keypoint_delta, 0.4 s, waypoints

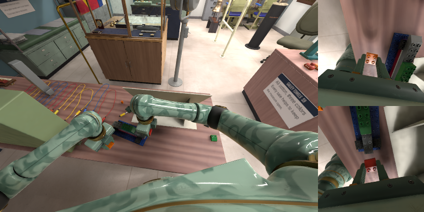R -55 502 232, 0 100 0, 25 0 97, 30. L -252 540 179, 0 100 -1, 45 1 89, 31. Base. Camera 613, 0 79 62, 100 0 0

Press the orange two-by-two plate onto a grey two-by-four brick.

R501499500506501528491501470 L501499499485501473513501527 B459466425
